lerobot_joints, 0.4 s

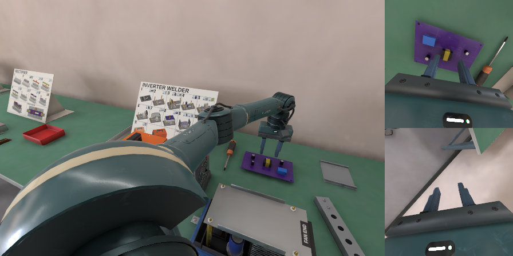R joints 112 106 -78 134 -84 96 -74, 306 -412 1070, 41 -1 -91, 89 22 40, 43. L joints 79 40 -71 36 -104 91 -141, 590 464 882, -1 0 -100, -70 71 0, 44. Torso joints 361. Base. Head 64 30. Camera 69 82 1315, 38 78 -49, 90 -43 0
{"right_j1.pos": 111.7, "right_j2.pos": 106.2, "right_j3.pos": -78.1, "right_j4.pos": 133.8, "right_j5.pos": -83.6, "right_j6.pos": 96.4, "right_j7.pos": -74.5, "right_grip.pos": 40, "left_j1.pos": 78.9, "left_j2.pos": 40.4, "left_j3.pos": -70.9, "left_j4.pos": 36.1, "left_j5.pos": -104.3, "left_j6.pos": 90.6, "left_j7.pos": -141.3, "left_grip.pos": 40, "t1.pos": 361.3, "forward.pos": 0.0, "left.pos": 0.0, "turn_left.pos": 0.0, "pan.pos": 64.3, "tilt.pos": 29.5}

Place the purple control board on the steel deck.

{"right_j1.pos": 111.7, "right_j2.pos": 106.1, "right_j3.pos": -78.2, "right_j4.pos": 133.7, "right_j5.pos": -83.6, "right_j6.pos": 96.4, "right_j7.pos": -74.5, "right_grip.pos": 40, "left_j1.pos": 79.3, "left_j2.pos": 36.7, "left_j3.pos": -71.6, "left_j4.pos": 29.3, "left_j5.pos": -104.8, "left_j6.pos": 88.6, "left_j7.pos": -148.1, "left_grip.pos": 40, "t1.pos": 361.3, "forward.pos": 0.0, "left.pos": -0.2, "turn_left.pos": 0.0, "pan.pos": 64.3, "tilt.pos": 29.5}
